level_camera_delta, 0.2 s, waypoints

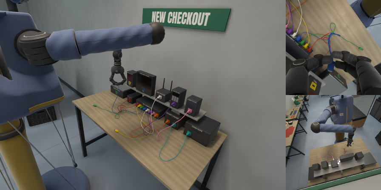R -189 525 1231, 0 100 1, -100 0 2, 1, tips 0 -14 158, 15 4 160, -15 14 160. Base. Camera 787, 3 45 89, 100 -6 0

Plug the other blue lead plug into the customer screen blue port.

R600530475500530500499t500504497i500497498m500495498 B500500500
